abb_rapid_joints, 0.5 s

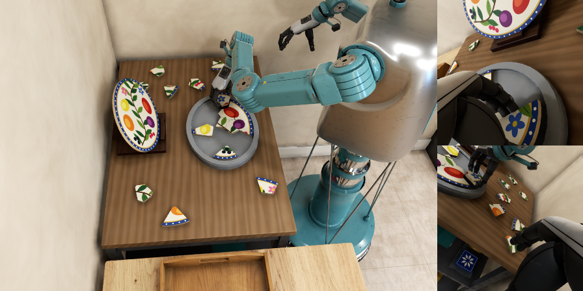R joints 15 38 -24 141 34 -87 19, 366 -165 154, 0 0 -100, 85 52 0, 96, tips 15 -12 123, 21 106 124, 4 106 125. L joints 61 11 -73 72 35 -114 139, 499 144 57, -2 -8 -100, -5 -100 8, 51, tips 16 -10 125, 24 -73 125, 6 -78 125. Torso joints 335. Base. Camera -90 1035 1107, 35 -52 -78, -82 -57 2
T_ROB_R: MoveAbsJ [14.9,38.3,-23.9,140.7,34.3,-87.2,18.6], vmax, fine, tool0;
T_ROB_R: g_MoveTo 96.0;
T_ROB_R: Set_thumb [15.1,-12.1,123.1];
T_ROB_R: Set_index [21.2,105.7,124.2];
T_ROB_R: Set_middle [4.1,106.4,125.3];
T_ROB_L: MoveAbsJ [61.0,11.4,-72.5,72.3,34.7,-113.9,139.0], vmax, fine, tool0;
T_ROB_L: g_MoveTo 50.8;
T_ROB_L: Set_thumb [16.0,-9.5,124.6];
T_ROB_L: Set_index [23.8,-72.8,125.2];
T_ROB_L: Set_middle [6.4,-77.8,125.4];
Set_torso [334.5];
Set_base [0.0,0.0,0.0];

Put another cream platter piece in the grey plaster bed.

T_ROB_R: Set_thumb [15.0,-12.0,123.1];
T_ROB_R: Set_index [21.2,105.6,124.3];
T_ROB_R: Set_middle [4.0,106.3,125.3];
T_ROB_L: MoveAbsJ [61.9,11.4,-76.2,69.9,37.6,-110.4,140.2], vmax, fine, tool0;
T_ROB_L: g_MoveTo 36.0;
T_ROB_L: Set_thumb [17.3,-21.5,123.6];
T_ROB_L: Set_index [23.2,-67.2,124.2];
T_ROB_L: Set_middle [6.5,-72.1,124.3];
